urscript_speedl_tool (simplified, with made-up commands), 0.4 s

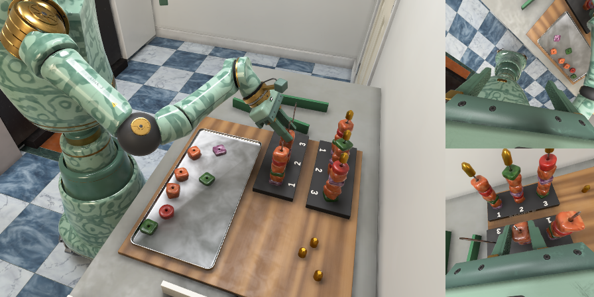R 177 583 674, 66 71 -23, -34 1 -94, 33. L -157 302 904, 0 100 0, 17 0 -98, 110. Base. Camera 1539, 0 69 72, 100 0 0

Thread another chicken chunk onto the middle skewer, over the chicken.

right: speedl(in_tool([-0.001, 0.000, 0.000, 0.00, 0.00, 0.00]), a=5)
right: rq_move(153)
left: speedl(in_tool([0.000, 0.000, 0.000, 0.00, 0.00, 0.00]), a=5)
left: rq_move(0)
set_base([0.000, 0.000, 0.000])
